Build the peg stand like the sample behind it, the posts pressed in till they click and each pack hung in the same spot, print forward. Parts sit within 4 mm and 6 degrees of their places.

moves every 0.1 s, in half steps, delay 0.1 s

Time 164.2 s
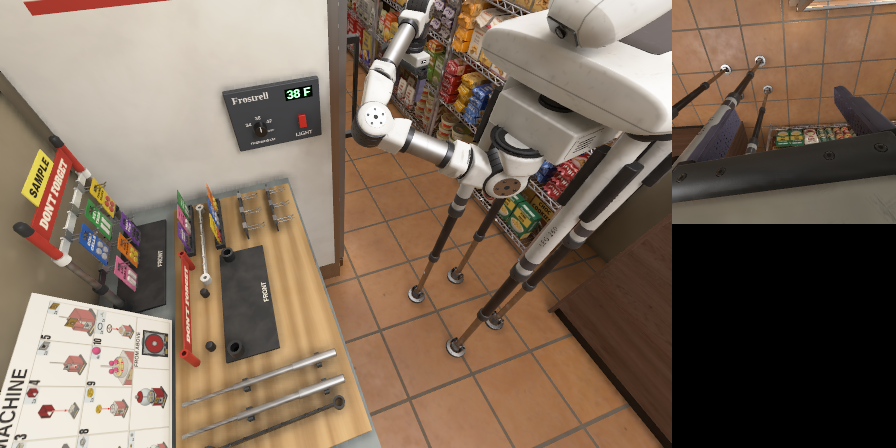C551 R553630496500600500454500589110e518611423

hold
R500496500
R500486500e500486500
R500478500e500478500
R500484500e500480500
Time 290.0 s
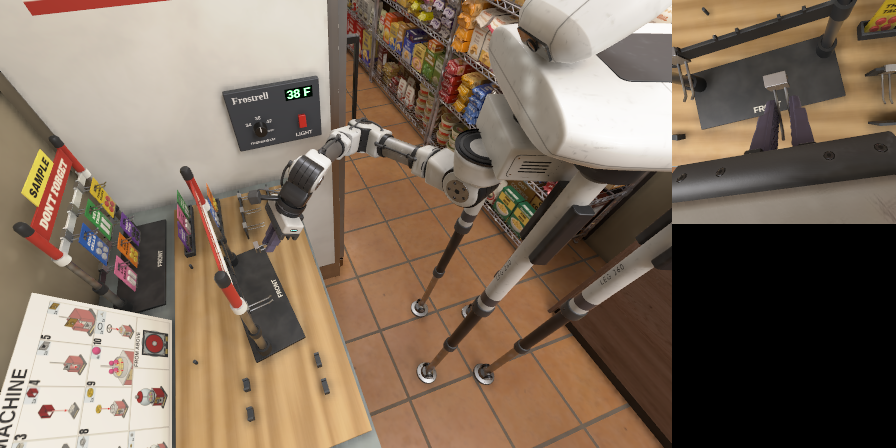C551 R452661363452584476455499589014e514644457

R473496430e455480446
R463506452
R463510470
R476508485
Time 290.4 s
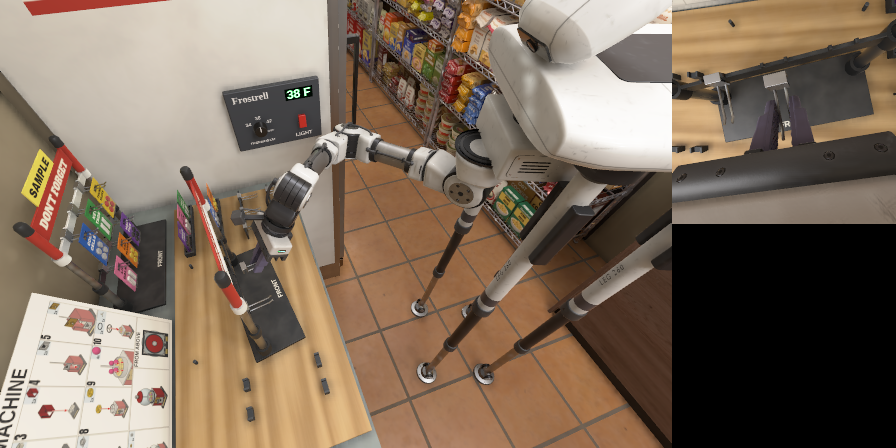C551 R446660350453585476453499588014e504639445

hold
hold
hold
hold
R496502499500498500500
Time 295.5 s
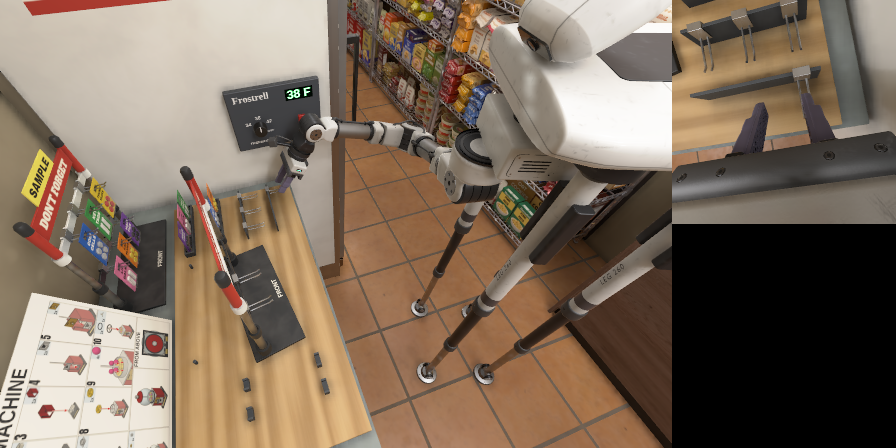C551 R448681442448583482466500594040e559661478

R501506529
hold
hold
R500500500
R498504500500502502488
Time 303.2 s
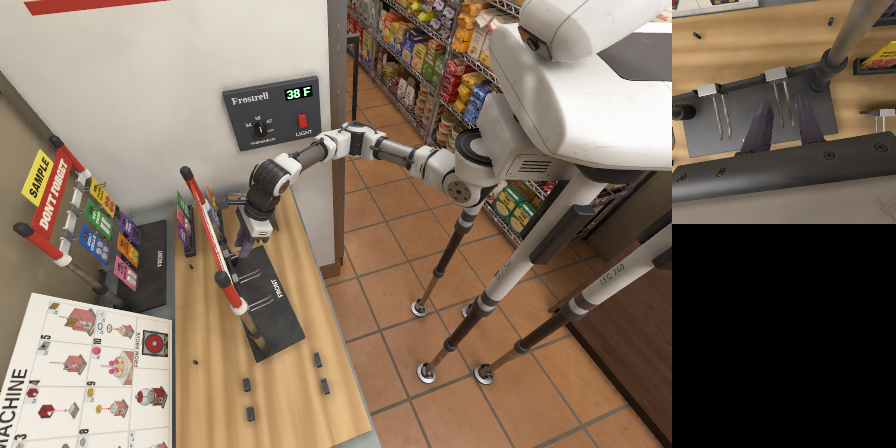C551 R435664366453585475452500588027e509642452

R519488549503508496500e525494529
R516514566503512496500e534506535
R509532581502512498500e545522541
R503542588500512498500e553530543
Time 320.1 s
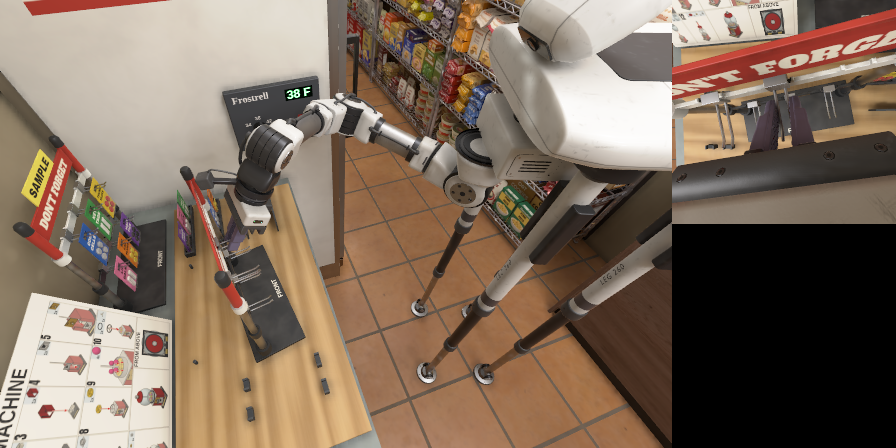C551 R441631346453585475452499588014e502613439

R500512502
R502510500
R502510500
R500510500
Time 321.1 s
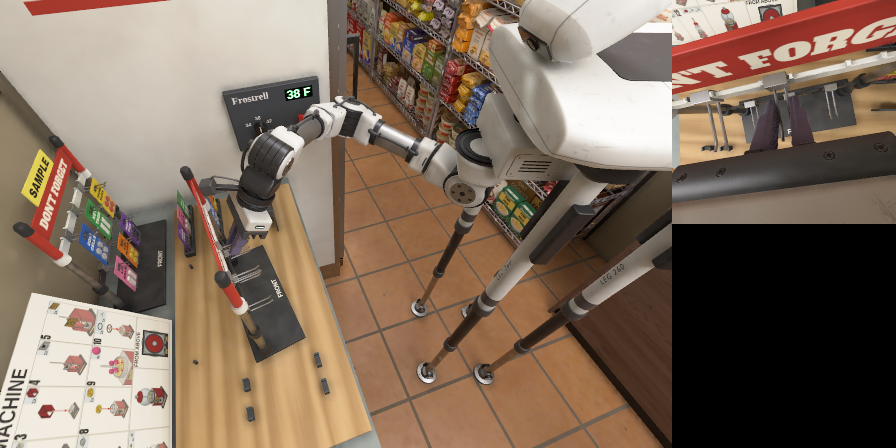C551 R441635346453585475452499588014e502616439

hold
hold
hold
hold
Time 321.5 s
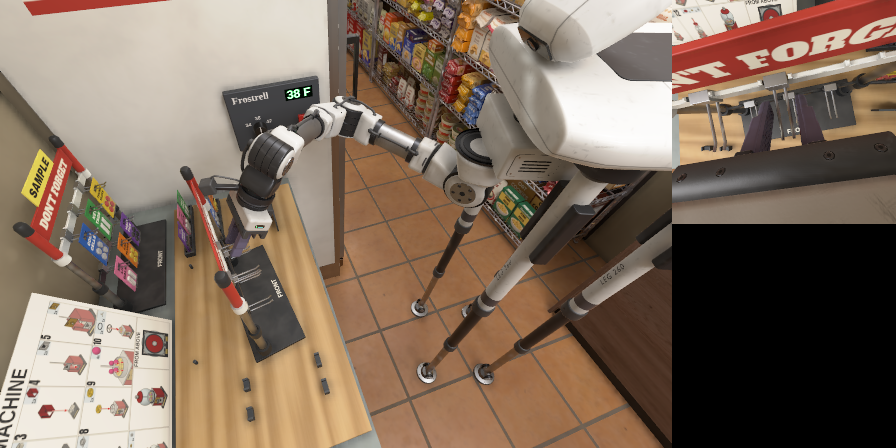C551 R441635346453585475452499588027e502616439

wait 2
R511480504
R520462512500500500513e512476511
R522458525500504502500
R513470537501508504500
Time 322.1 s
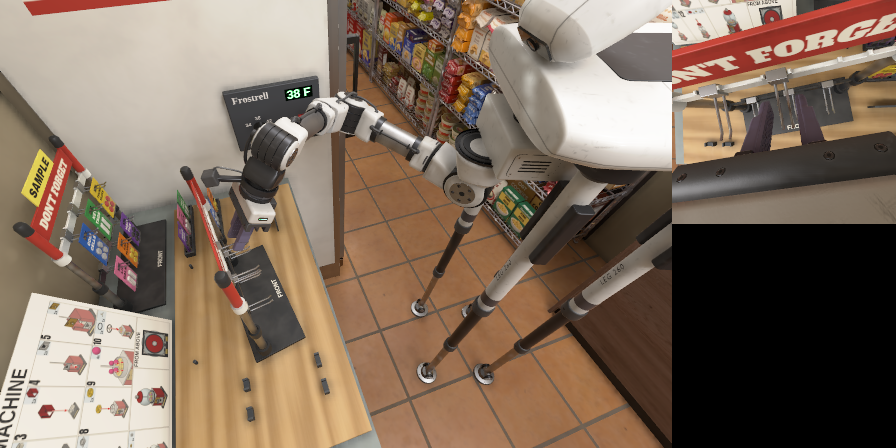C551 R444630348452584475452499588027e503613440

R497492556502514509500
R481514574504520513500
R474528591503524515500e538512554
R471536598503526515500e544516557
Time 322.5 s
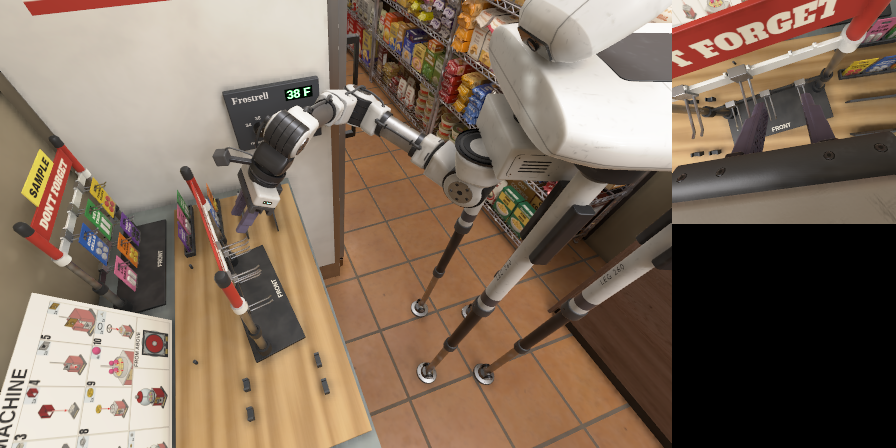C551 R442630364442580484466494594040e511613451

R472540601504524513500e544524556
R473544599502520511500e543532551
R475548597502516509500e543538549
R476550593501512506500e544538545
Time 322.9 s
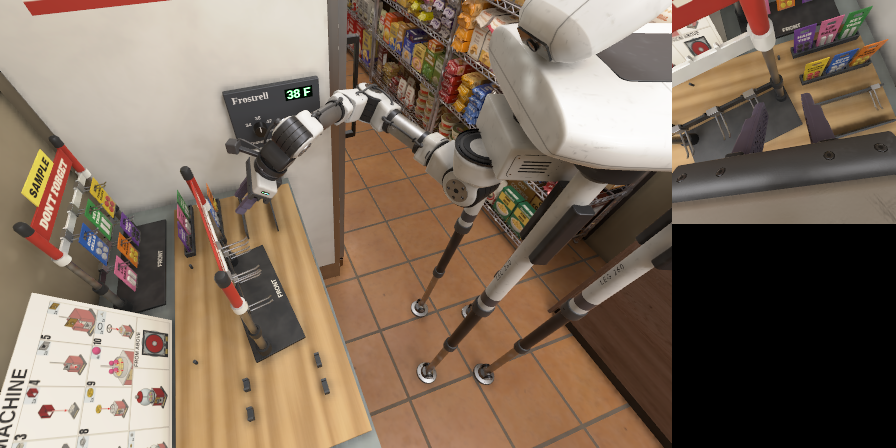C551 R436638383435575494480490597040e518618460

R478554591
R480558590500504500500
R483562586499500496500
R484564582497496493500e543542529
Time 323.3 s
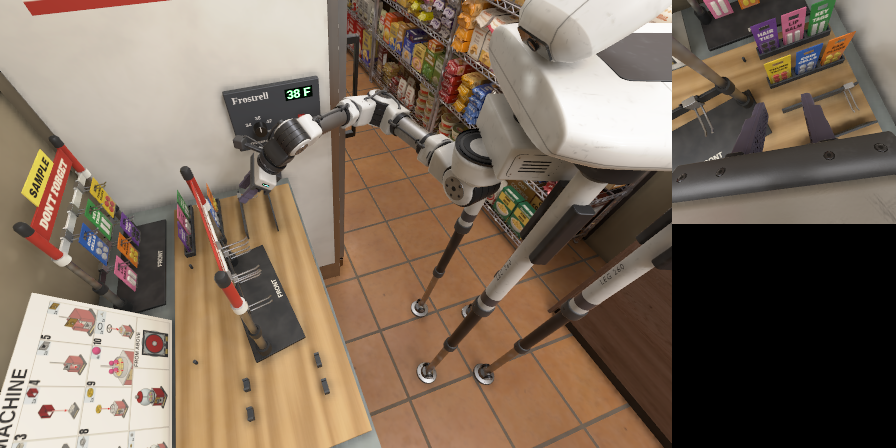C551 R432650402433574497485490598040e528627469

R484566580497492493500e542542525
R486568581498490491500e537540519
R487570579496488489500e532542514
R487570579496488489500e528538512
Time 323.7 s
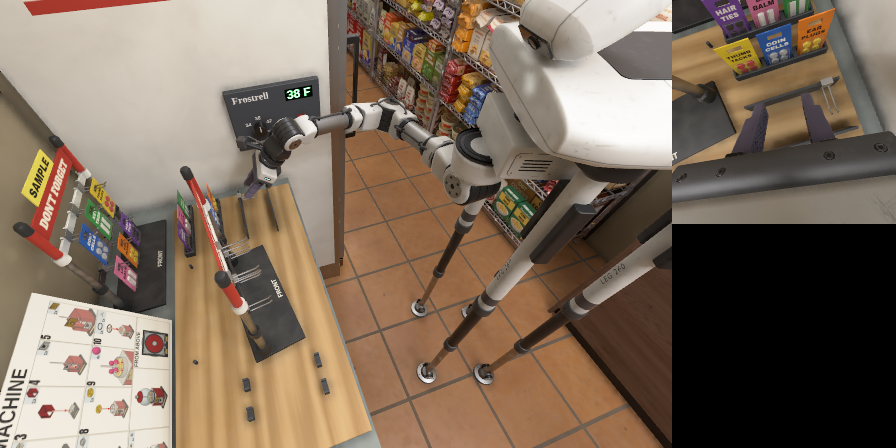C551 R429664420439578491478493597040e536637474

R487566575496488491500e519534506
R490564569496490491500e516532503
R491550555497492493500
R494534540499494494500
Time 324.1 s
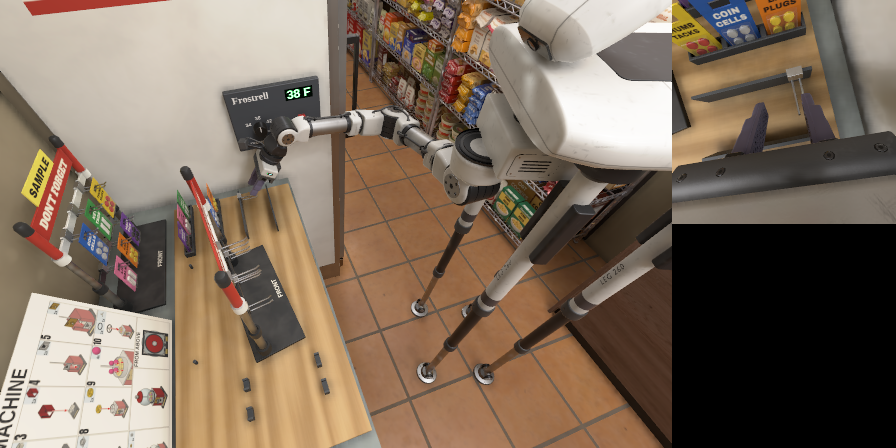C551 R426678435445582484469499595040e541645476

R498518520
R499506506
hold
hold
R491516496500500500488
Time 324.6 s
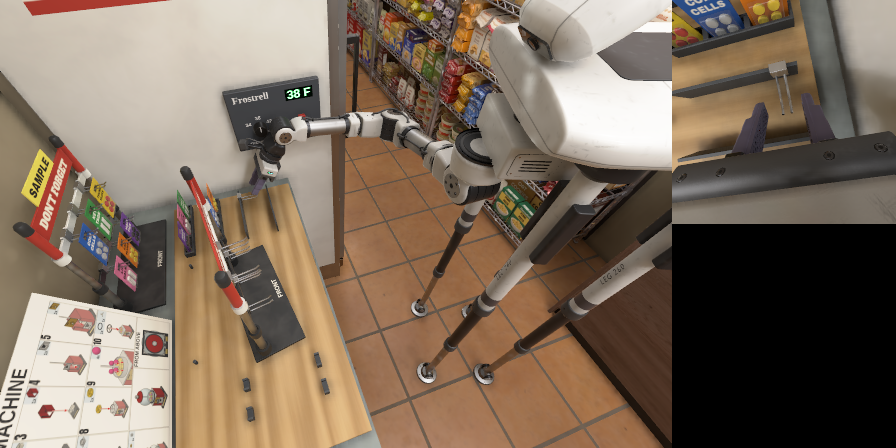C551 R425682439447583482467499594040e541647476

R479532494
R475538491
R477534491
R481528492
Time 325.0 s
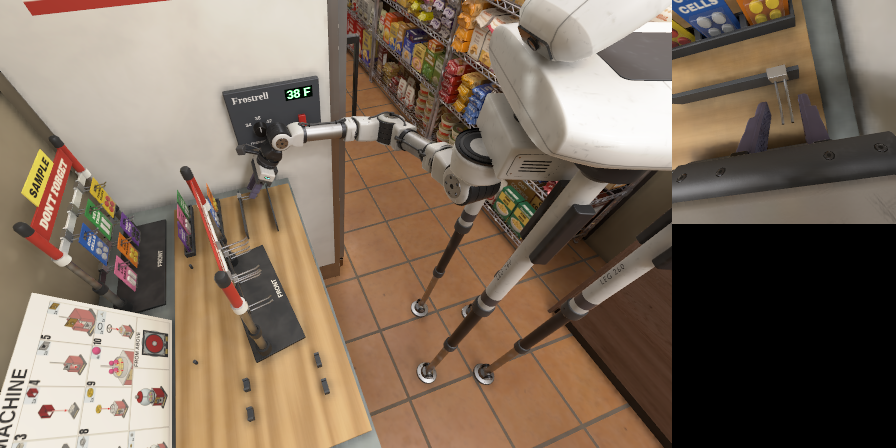C551 R421688438448583482467500594028e538651473

R485524495e489502494
R493514497e494502497
R498504500e500500500
hold
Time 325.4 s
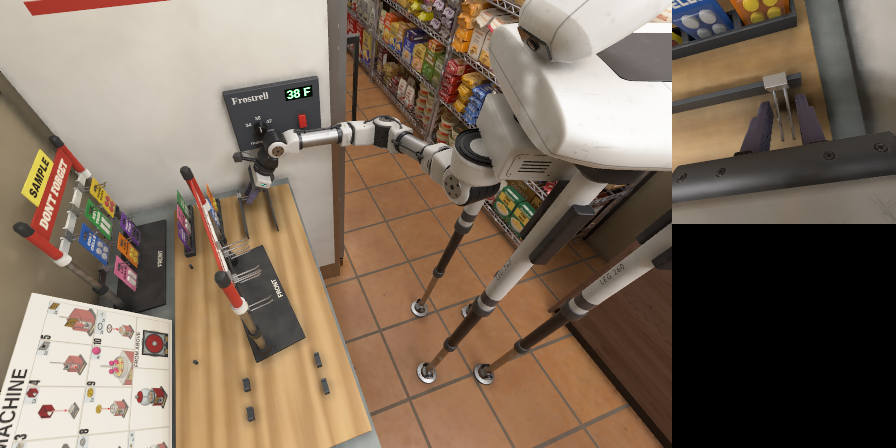C551 R419692437448583482467499594028e536651472

R500500500500500500472
R500500500
hold
hold
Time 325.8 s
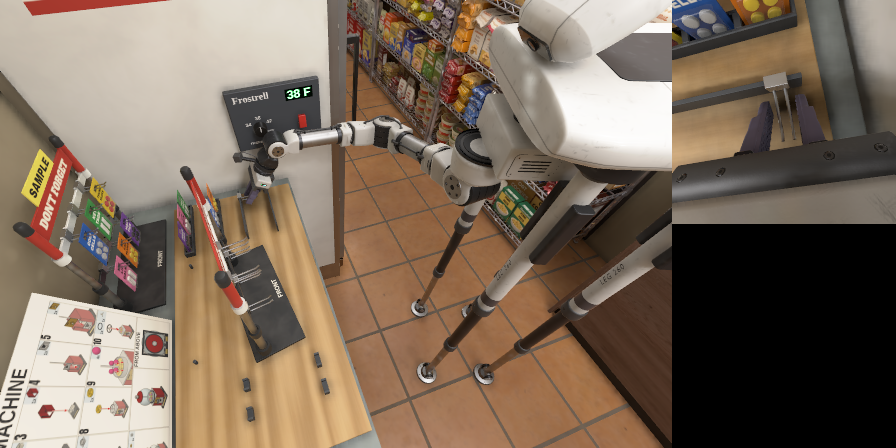C551 R419692437447583482467499594028e536651472

hold
hold
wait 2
R500478500
R500456498
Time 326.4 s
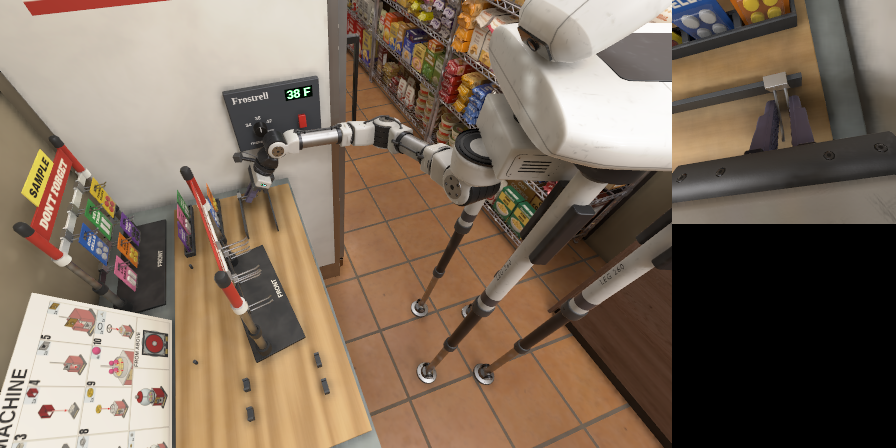C551 R419692437447583482467500594014e536651472

R504436491
R508428479500498500500
R515426456500496500500e493460503
R523428435500496500500e490458500
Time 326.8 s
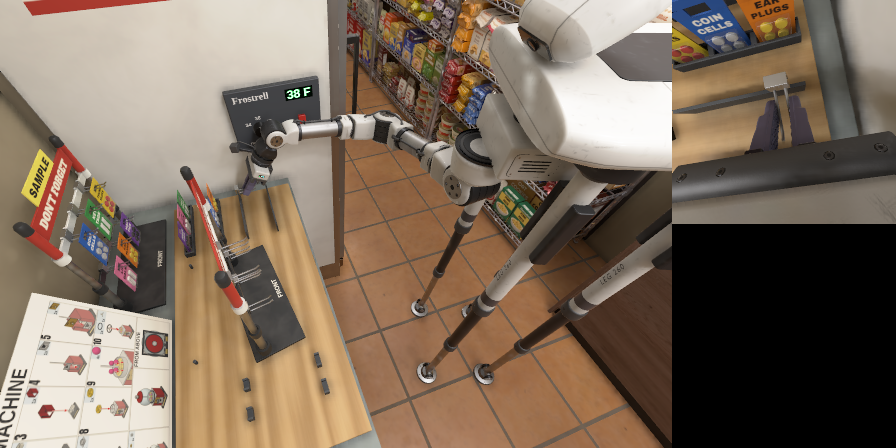C551 R420680435448583482467499594014e535646473

R529432422500494498500e488460498
R530432418500494498500e487462495
R531432416500494498500e483456493
R531432416500494500500e478458488
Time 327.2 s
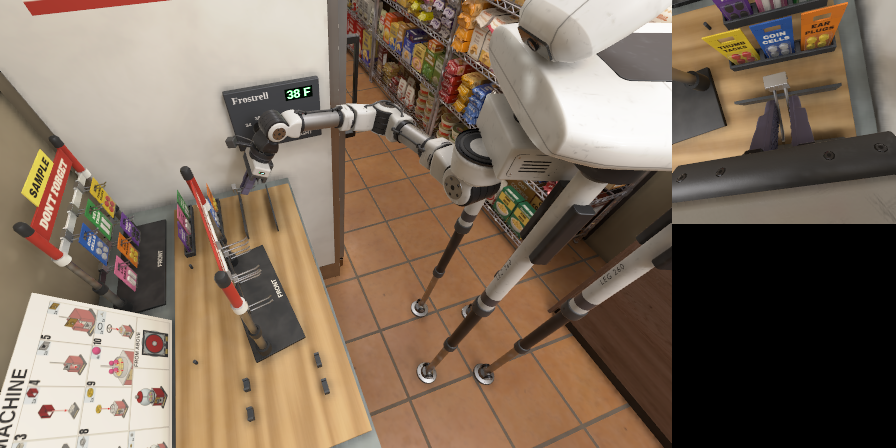C551 R426663417449584481463499593014e532634472

R531432416500494500500e478456486
R530432418500494498500
R531434416500494498500
R529432416500494500500
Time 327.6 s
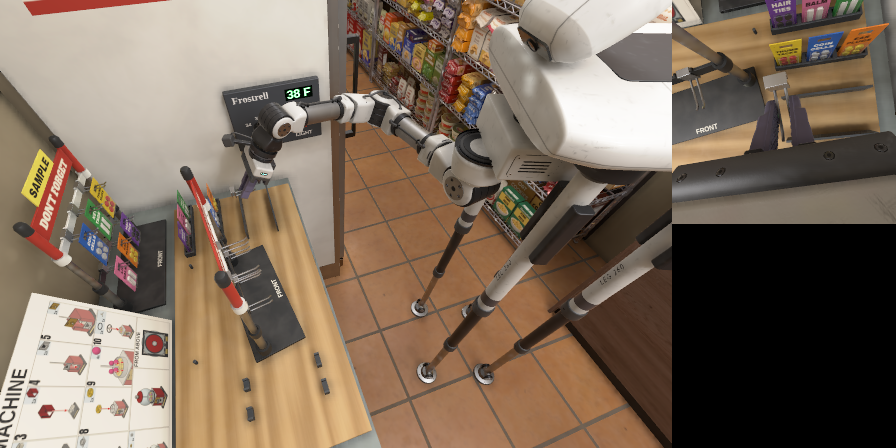C551 R432651401450584479460499591014e528627469

R530432418500494498500e469450470
R530432418498494498500e470446466
R528434420498494500500e472448464
R523442423500494500500
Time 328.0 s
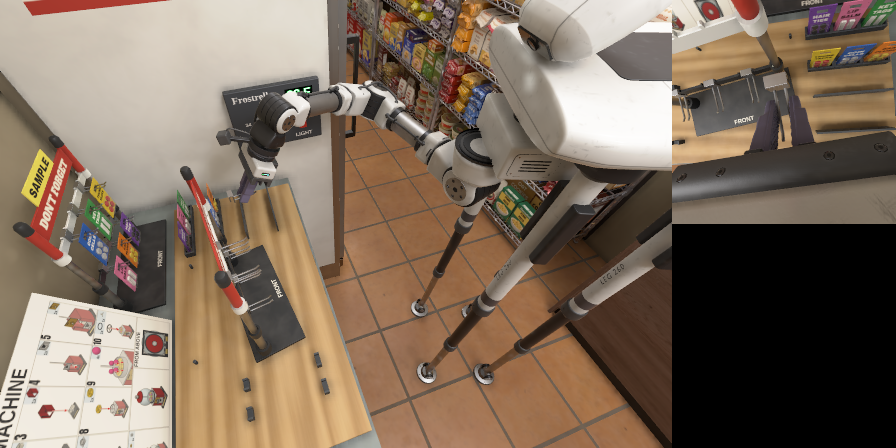C551 R439636384452585477456499590014e521617463

R503458433
R483480444500496500500
R467498459
R465508473
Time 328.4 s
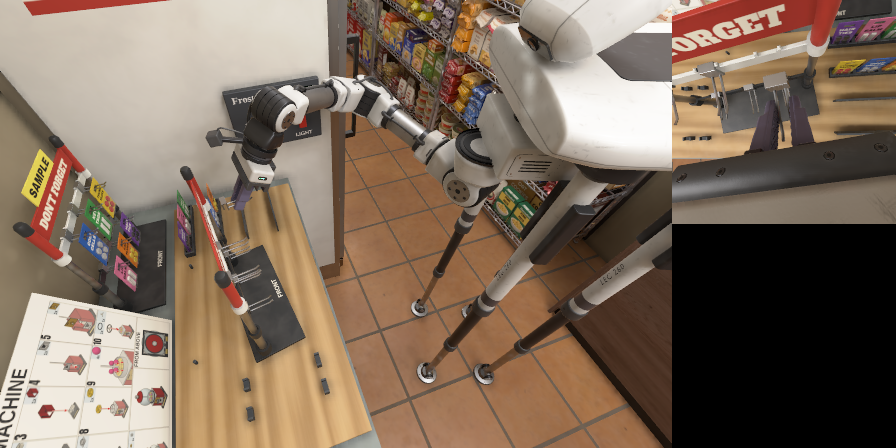C551 R439627368453585476452499588014e512610452

R476508487
hold
hold
hold
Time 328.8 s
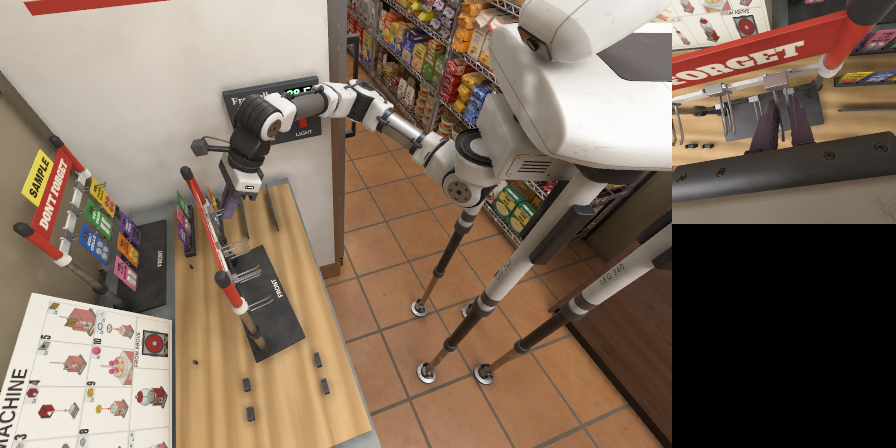C551 R435628365453585475452499588014e510610449

hold
R496502499
R493506497
R491506494
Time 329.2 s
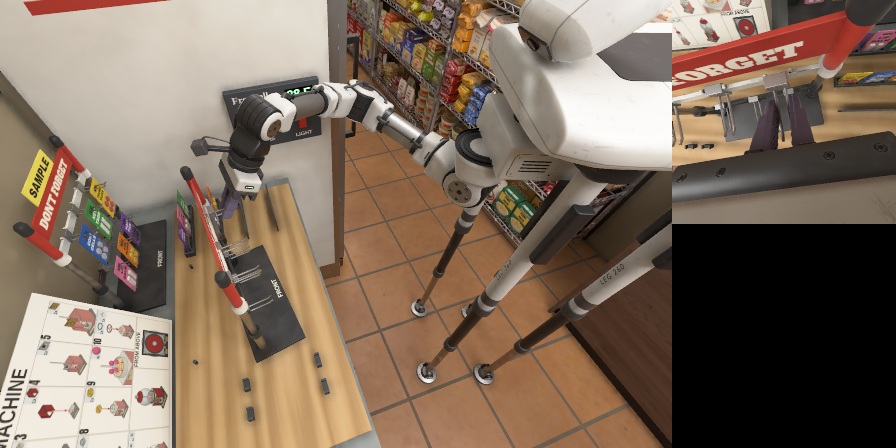C551 R434628365453585475452499588014e510610449

R491506494
R491506496
R491506496
R493508497e498498498
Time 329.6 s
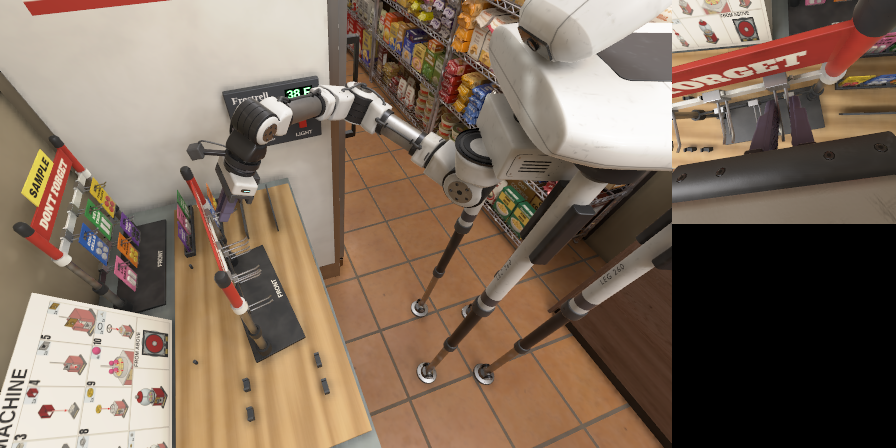C551 R432630364453585475452499588014e509611448

R496508497e500500500
R500508500e502502502
R500510500e502504502
R500512502
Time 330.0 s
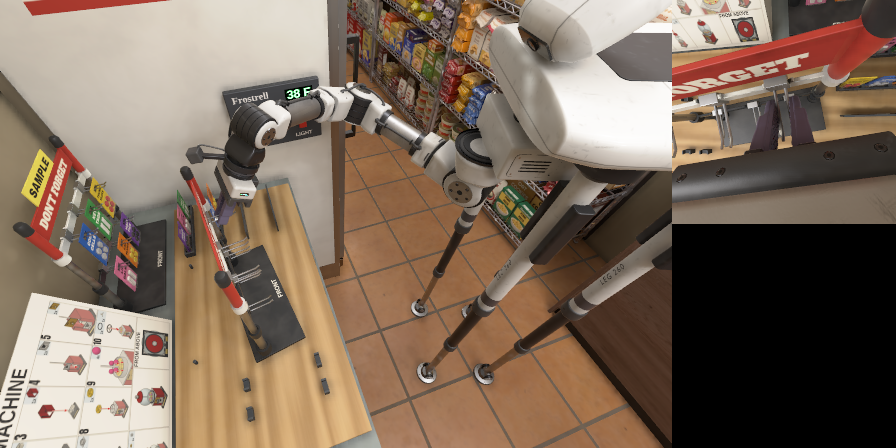C551 R432632364453585475452499588014e509611448

R500512500
R500512500
R500510500
R500506500
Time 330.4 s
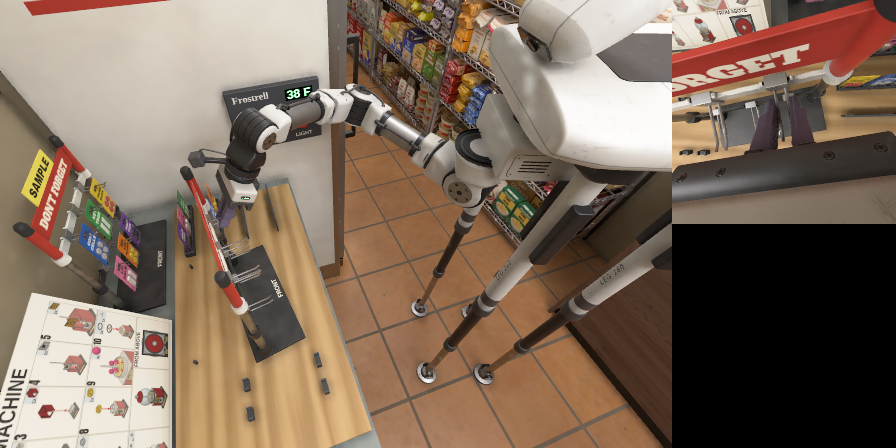C551 R432634364453585475452499588014e509613448

hold
hold
R500500500500500500513
hold
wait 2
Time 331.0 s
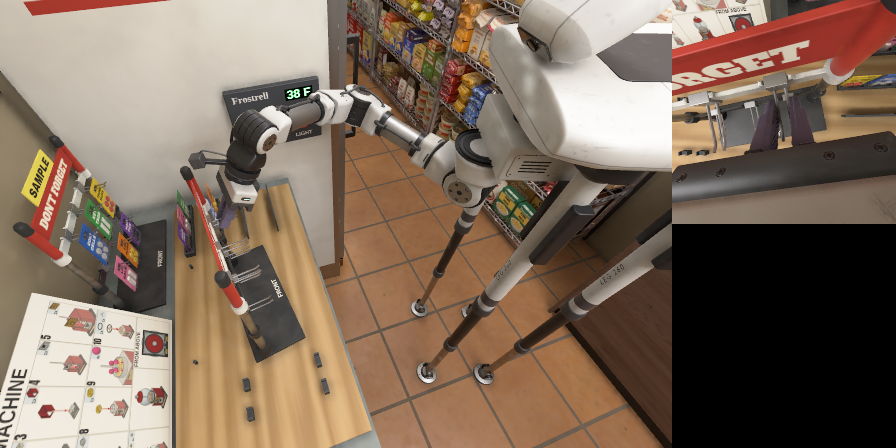C551 R432635364453585475452499588019e509613448

hold
hold
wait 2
R511482506
R520464512500500500533
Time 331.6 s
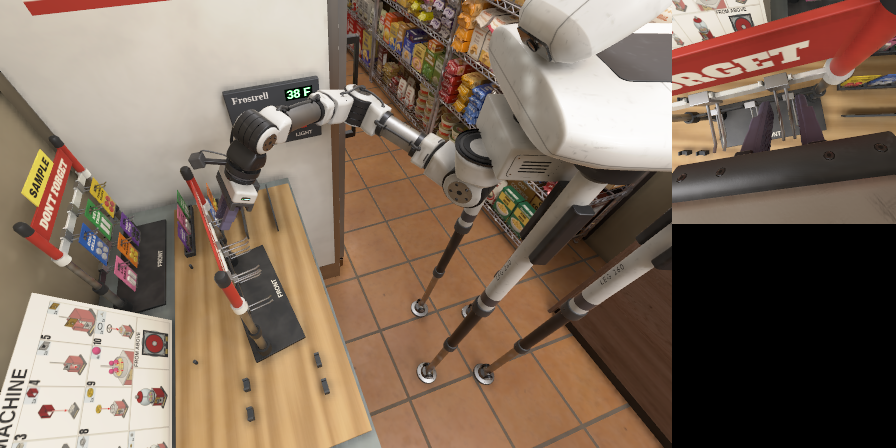C551 R432633364453585475452499588027e509613449

R519458520
R508466530498504502500
R487484544495510505500e523498527
R468506557492512509500e522512531
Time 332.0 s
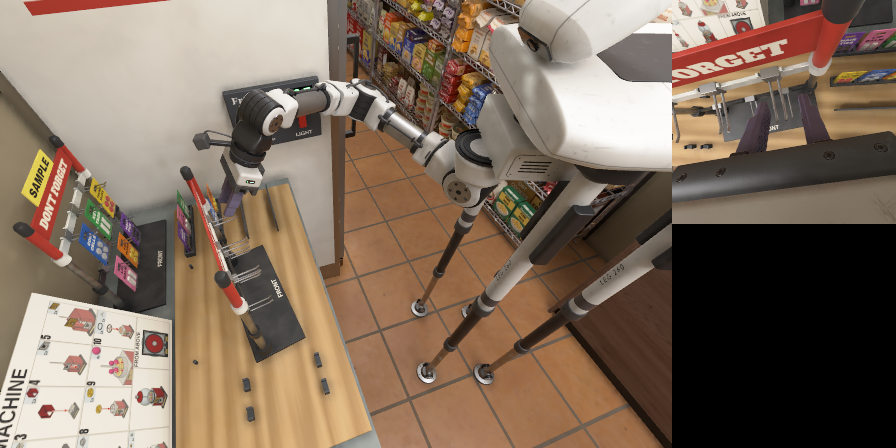C551 R435627369451584475454500589041e512611451

R454530566491514513500
R452548570493514515500
R455564565493512515500
R462574558495508515500e528562536
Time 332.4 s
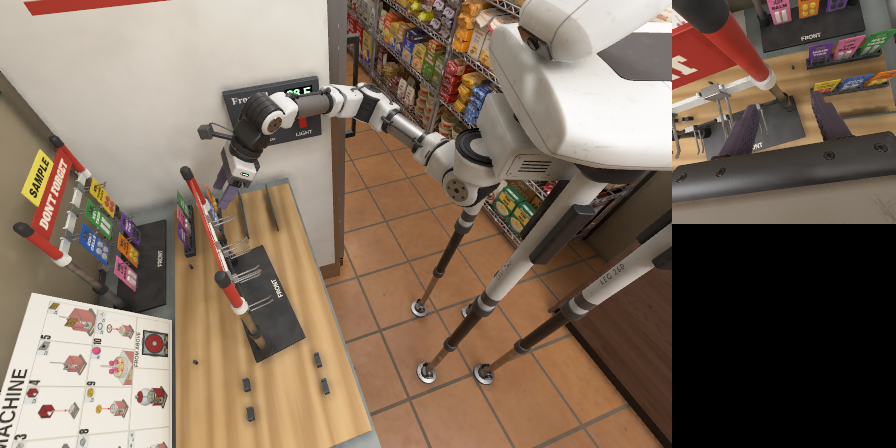C551 R425634383441577476463501593060e517617459

R468582551495506515500e528564532
R472586548495504515500e529568530
R478590540497502514500
R479590535498502512500
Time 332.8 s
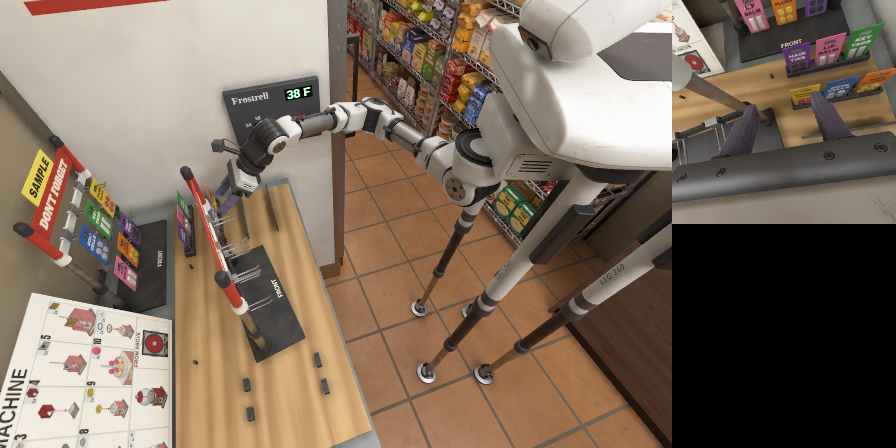C551 R418652394432570476467501594060e523631466

R473582523498502510500e513558505
R467572512498502508500e499544494
R465554499e490530488
R469538494500500502500
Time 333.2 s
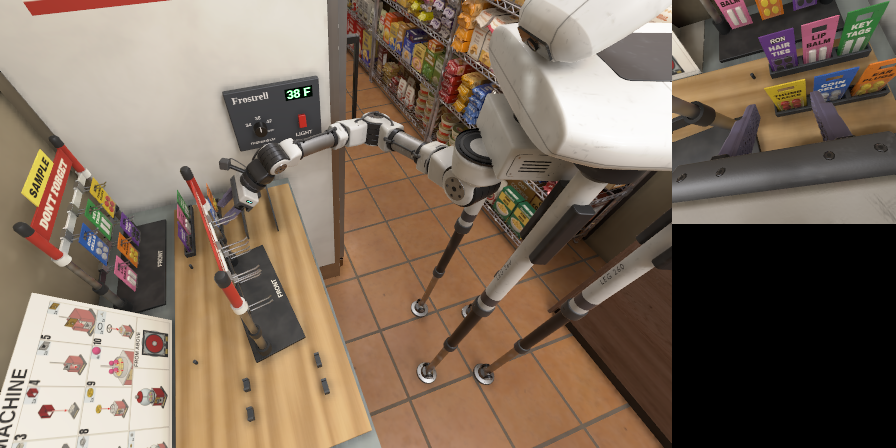C551 R411669398428564475468500595060e525646466

R483518495
hold
R500498500
hold
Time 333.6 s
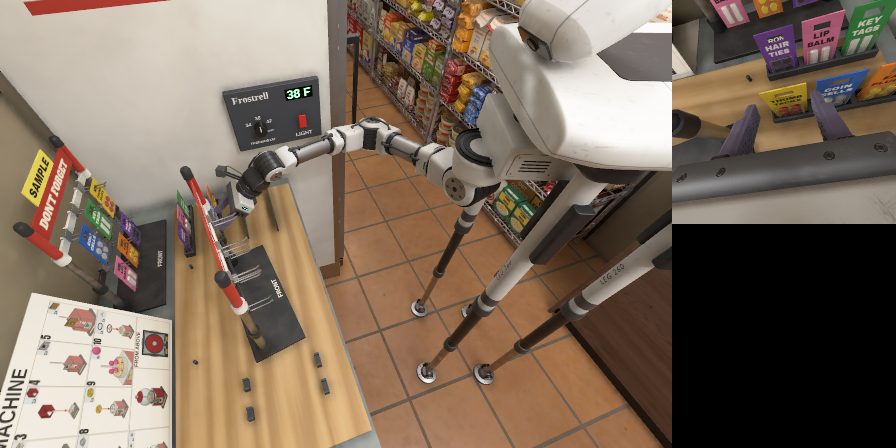C551 R409672397427564475468500595060e524647465

hold
hold
R486512497502500500500
R475522493
R475524491
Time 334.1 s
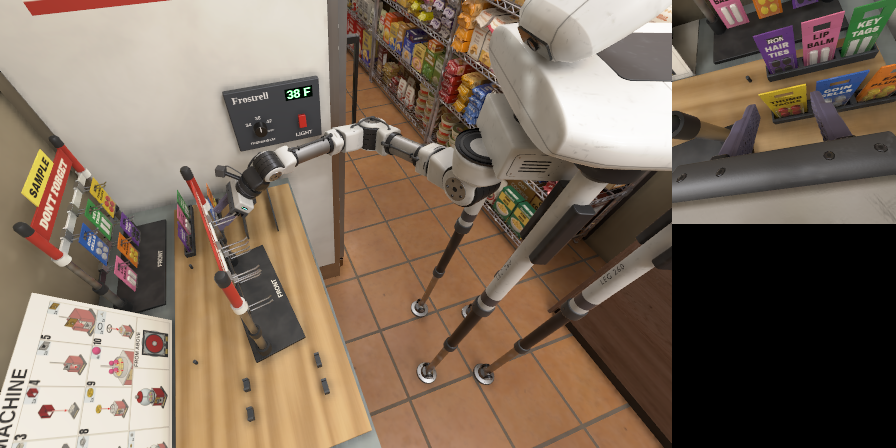C551 R407673397427564476468499595060e522648463

R481518492
hold
R498502500
R500500500
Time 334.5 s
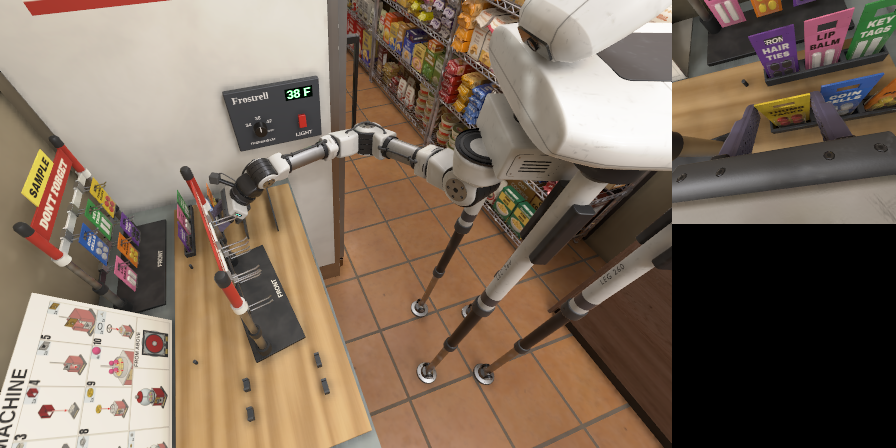C551 R404676396427564476468499595060e520649461

R500500500500500500497
hold
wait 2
R500500500500500500497
hold
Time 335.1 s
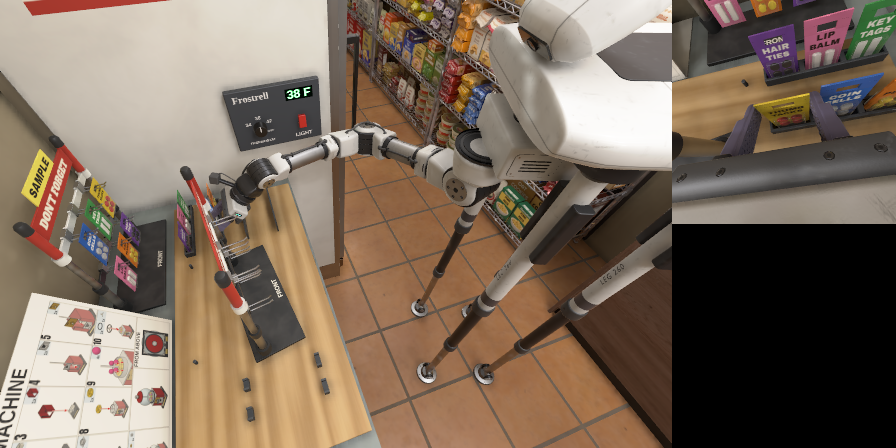C551 R404676396427564476468499595055e520649461

R500500500500500500497
hold
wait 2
R500482500
R500460500
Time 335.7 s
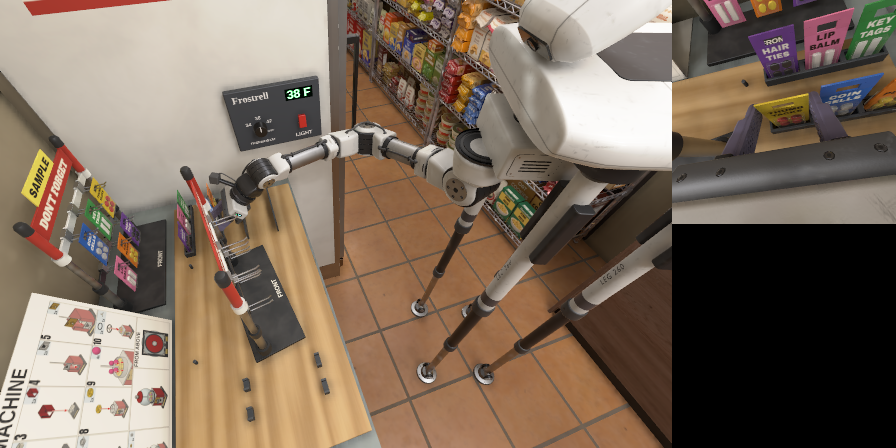C551 R404675396427564476468499595054e520648461

R505444497e499466506
R514436491500498500500e502462509
R534436482500496500500e511468514
R554442474500494500500e517474518
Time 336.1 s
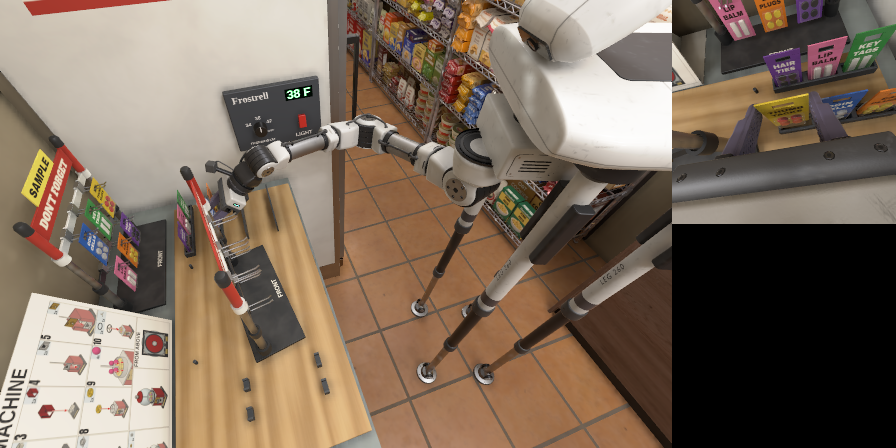C551 R407662393428564475466499594054e520641463

R570446467500492500500e524474523
R577446462500492500500e522472521
R579446460498492500500e519472516
R581446459498492498500e519470516
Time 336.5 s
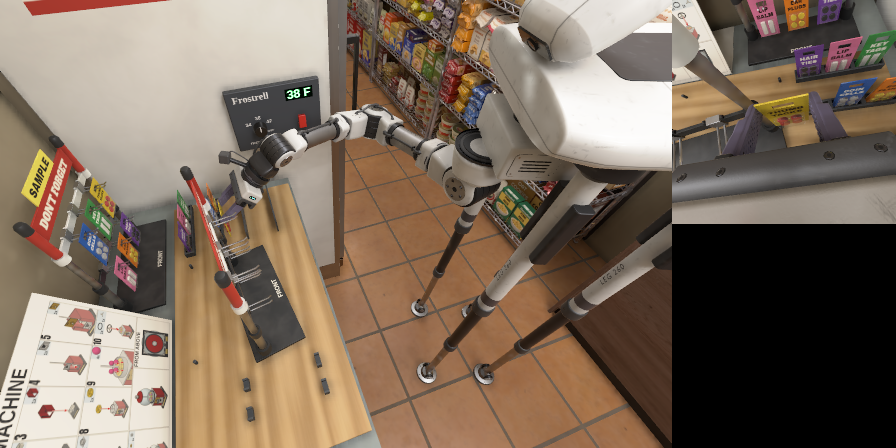C551 R421652387429564471462499592054e524637466

R581446461500490498500e516472513
R579448460500490500500
R573452461500492500500e513470509
R562456465500492500500
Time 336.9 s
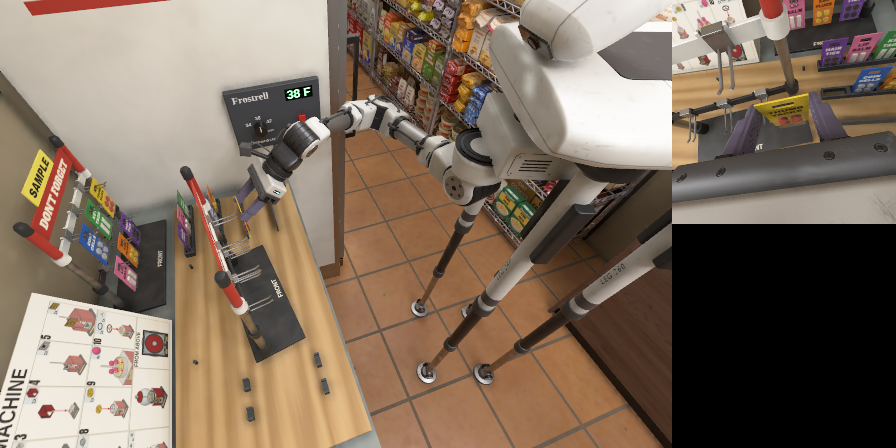C551 R439641379431564467456499590054e527631469

R538464465
R511474465500496500500
R486488469
R472496476
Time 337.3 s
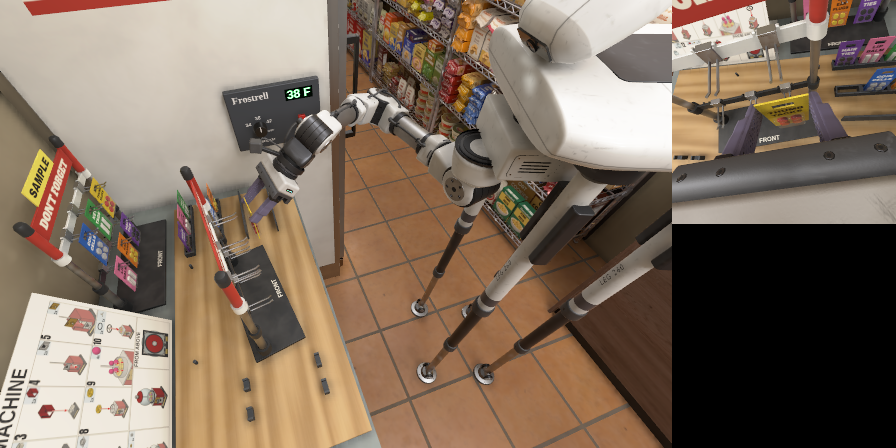C551 R444634371432564464453499588054e525625467

R480500488
R493500497
hold
hold
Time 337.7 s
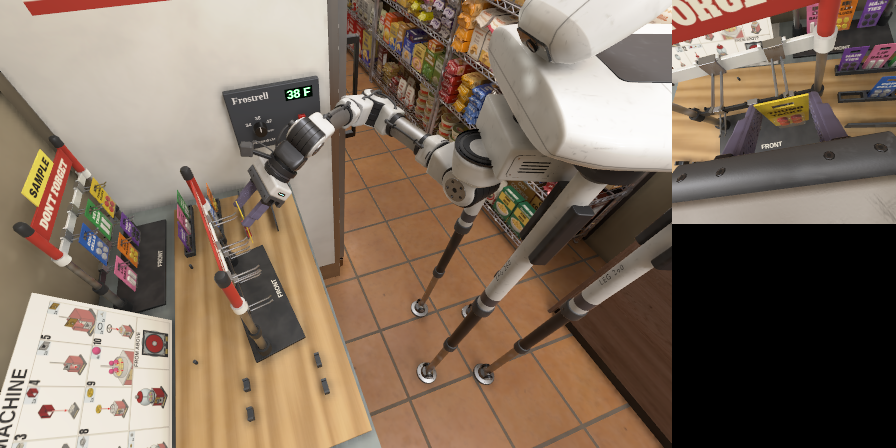C551 R442634369432564464453499588054e523625465

R498500500
R494500499
R493500497
R491500496
R489502494
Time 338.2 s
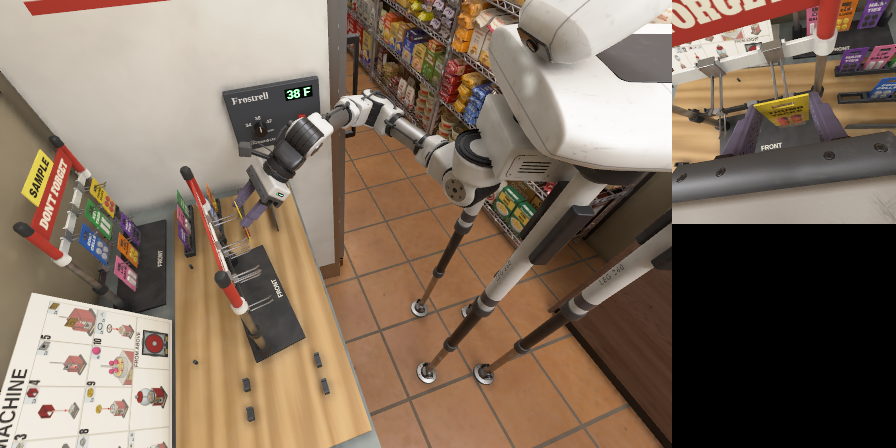C551 R441634369432564464453499588054e522625465

R491502494
R491502494e495492495
R491502496
R491502496
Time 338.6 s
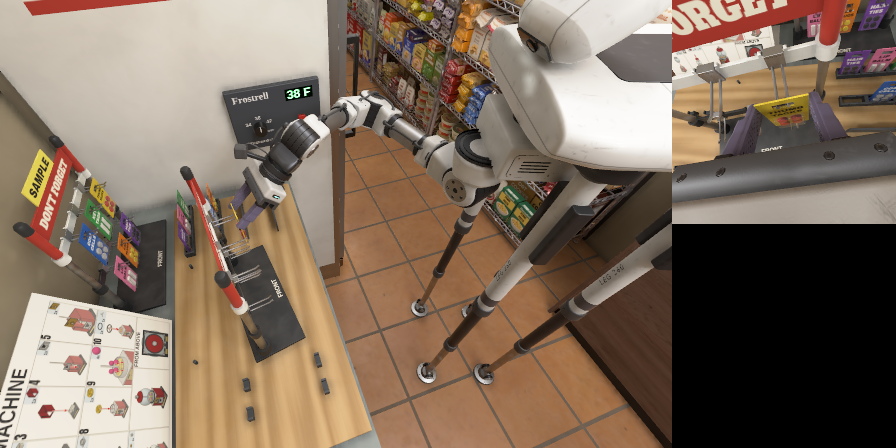C551 R438634367432564464453499588054e520624463

R491502494
R489502494
R491502494
R491500496
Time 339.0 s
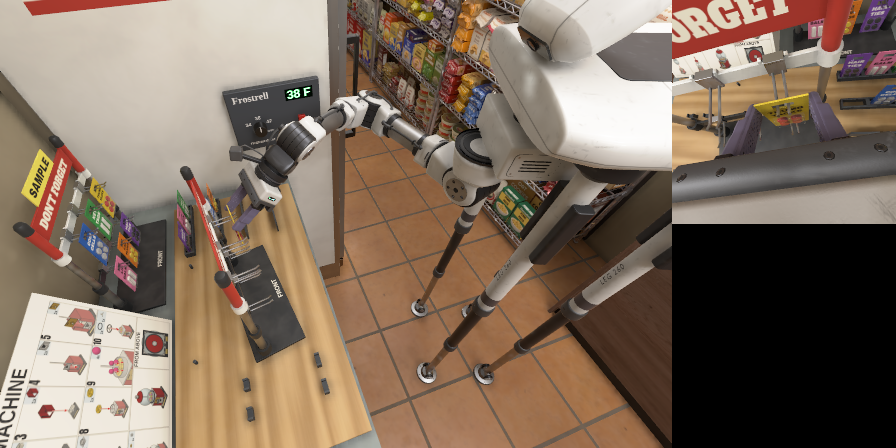C551 R436635366432564464452499588054e519624462

R491500496
R491502494
R491504494
R491504494
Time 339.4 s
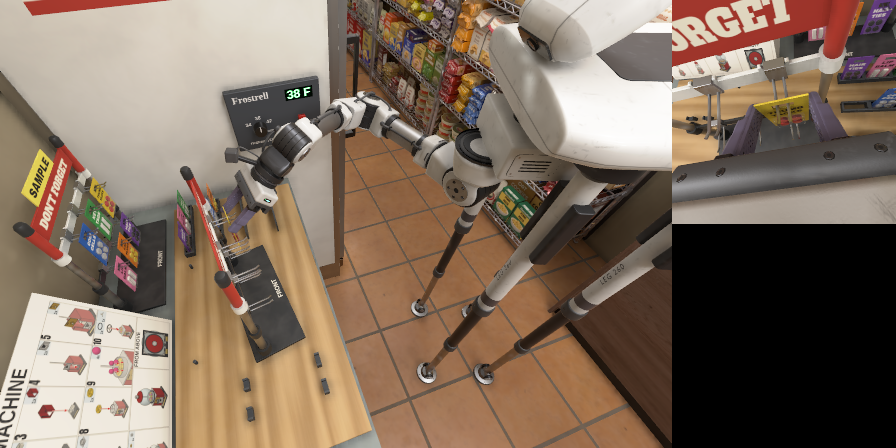C551 R434635365432564464453499588054e517625460

hold
R498502500
hold
hold
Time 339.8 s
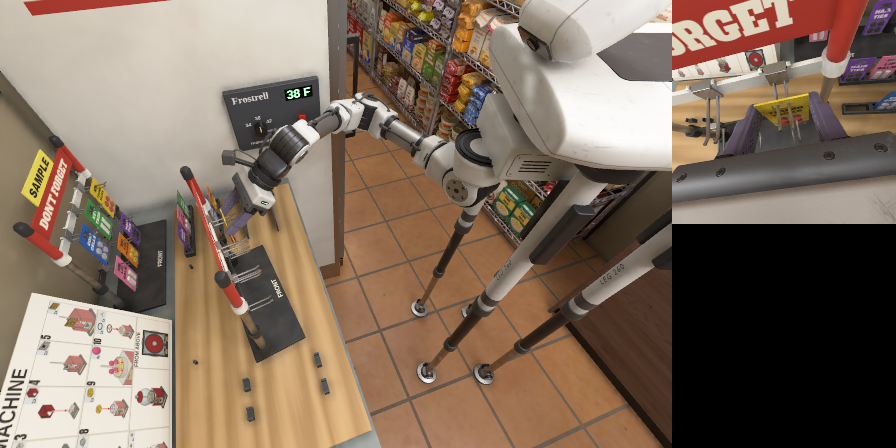C551 R433636364432564464452499588054e517625460

R500498500500500498511
hold
R500500500
hold
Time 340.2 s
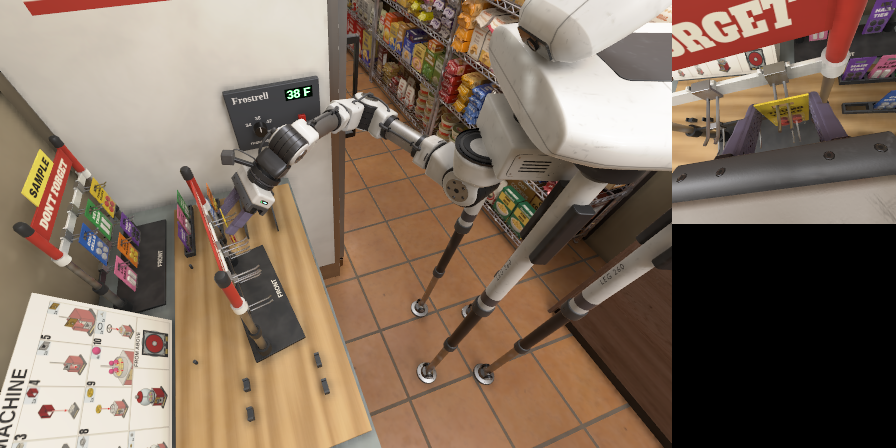C551 R433636364433565464453499588054e516624460

hold
hold
hold
hold
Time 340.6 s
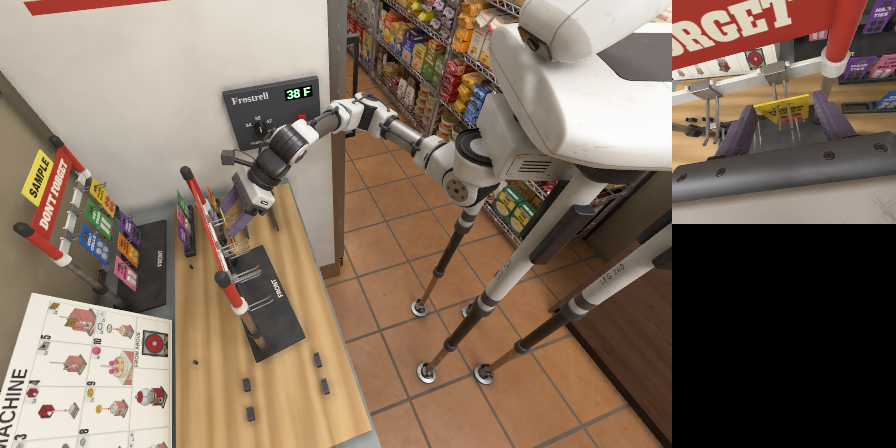C551 R433636364433565464453499588065e516625460

R504498503
R518492510
R535488521500500500497
R537490532e535500531
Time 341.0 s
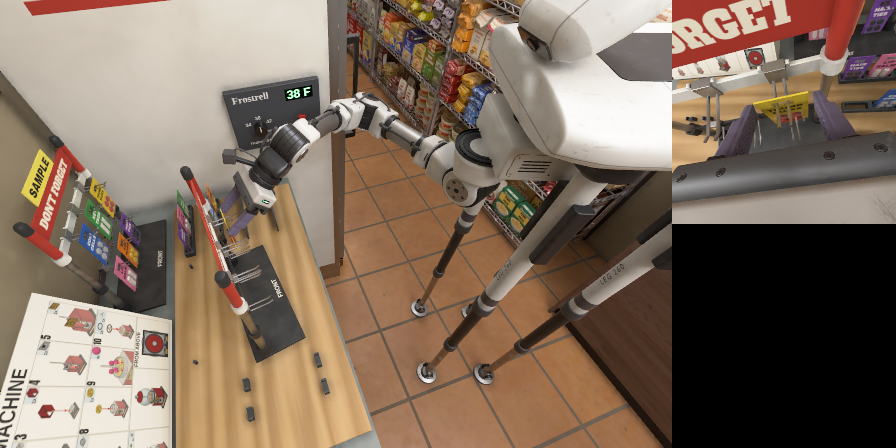C551 R434635365433565464453499588065e518624461

R527498540500502500500e537504532
R501518549500504500500e531518527
R475536556500504500497e526526521
R456548567500506500500
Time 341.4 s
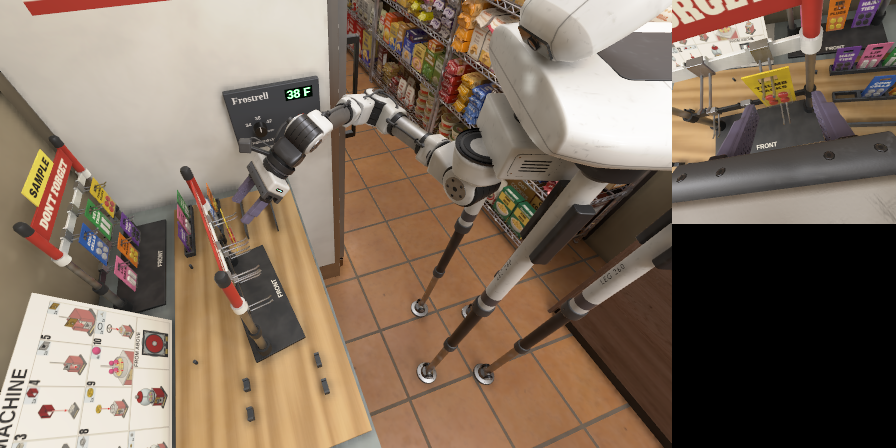C551 R440635374432564465454499589062e525626467

R449554574500508500500
R446558577500508500500
R444556577500508500500e518536512
R446556577500508500500e513530507
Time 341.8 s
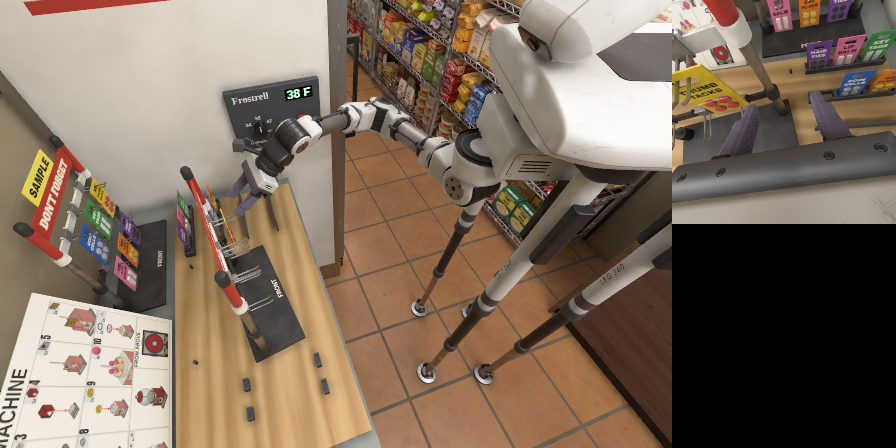C551 R429646389430564468458499591059e529635470

R446556577500508500500e511534504
R447556575500508502500e508532502
R445558571500508502500e504530499
R446556557500508500500
